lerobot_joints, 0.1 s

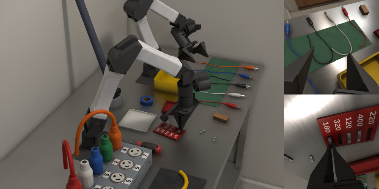R joints 37 21 100 51 83 -41, 350 -92 26, 4 17 -98, -98 19 0, 5. L joints -56 -23 149 47 37 94, 291 350 113, 71 -39 -59, -53 -85 -8, 75. Camera 787 -1552 1111, -32 79 -52, 92 39 1
{"right_j1.pos": 37.1, "right_j2.pos": 21.4, "right_j3.pos": 99.8, "right_j4.pos": 51.0, "right_j5.pos": 83.2, "right_j6.pos": -41.3, "right_grip.pos": 7, "left_j1.pos": -55.8, "left_j2.pos": -23.2, "left_j3.pos": 149.1, "left_j4.pos": 46.6, "left_j5.pos": 36.8, "left_j6.pos": 93.7, "left_grip.pos": 100}

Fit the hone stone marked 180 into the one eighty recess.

{"right_j1.pos": 37.1, "right_j2.pos": 22.1, "right_j3.pos": 99.8, "right_j4.pos": 51.0, "right_j5.pos": 83.2, "right_j6.pos": -42.1, "right_grip.pos": 5, "left_j1.pos": -55.8, "left_j2.pos": -23.2, "left_j3.pos": 149.1, "left_j4.pos": 46.6, "left_j5.pos": 36.8, "left_j6.pos": 93.7, "left_grip.pos": 100}
